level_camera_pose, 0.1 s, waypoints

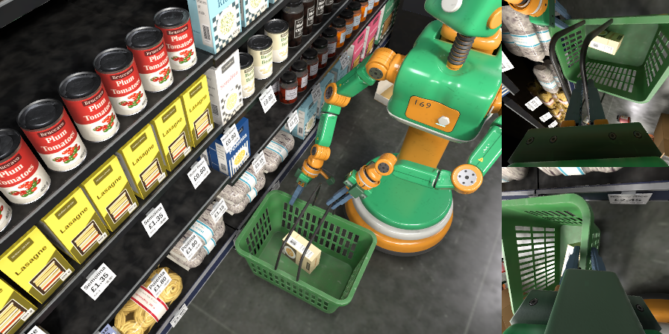R 105 1282 868, -39 88 -27, 46 44 77, 21. L 211 1094 723, -57 82 -2, 74 50 -45, 9. Camera 1501, -3 78 63, 100 4 0
R526821467461588473546544577021 L553773431443582498574550455009

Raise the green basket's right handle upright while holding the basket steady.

R526820467461588473546544577017 L550773433440580500572554456007
